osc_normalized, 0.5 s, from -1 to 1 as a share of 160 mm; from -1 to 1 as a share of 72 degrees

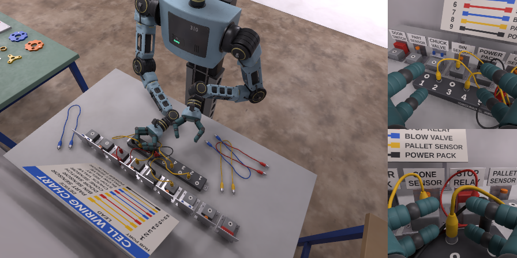R 527 8 71, 99 -17 0, -17 -99 3, 26, tips 19 -21 109, 19 21 109, -19 21 109, -19 -24 109. L 428 204 183, 88 31 -35, 33 -94 0, 64, tips 19 40 123, 19 -40 123, -19 -40 124, -19 40 124. Base. Camera 807 419 930, -49 -24 -84, -52 85 6

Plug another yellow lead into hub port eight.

[-0.334, 0.061, 0.100, 0.039, 0.208, 0.058, 0.54, 0.000, 0.000, 0.000, 0.000, 0.000, 0.000, 0.000, 0.000, 0.000, 0.000, 0.019, 0.000, 0.000, 0.000, 0.000, 0.000, 0.000, 0.000, -0.14, 0.000, 0.000, 0.000, 0.000, 0.000, 0.000, 0.000, 0.000, 0.000, 0.000, 0.000, 0.000, 0.000, 0.000, 0.000]
